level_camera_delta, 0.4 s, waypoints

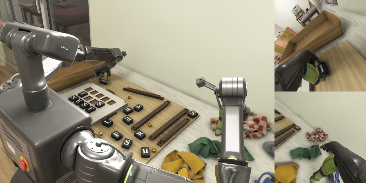R 333 505 628, 0 100 0, 66 0 75, 96, tips 15 -12 123, 21 106 124, 4 106 125, -13 107 122, -28 104 102. L -170 693 1247, 0 100 -1, 84 0 -54, 23, tips 15 -20 124, 15 -73 125, 6 -44 68, -10 -40 60, -21 -40 55. Base. Camera 724, 3 52 85, 100 -5 0

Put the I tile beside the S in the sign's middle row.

R500500500 L499467492500508499486t501485497i502514497m500500496r500499497l500499497 B500500500
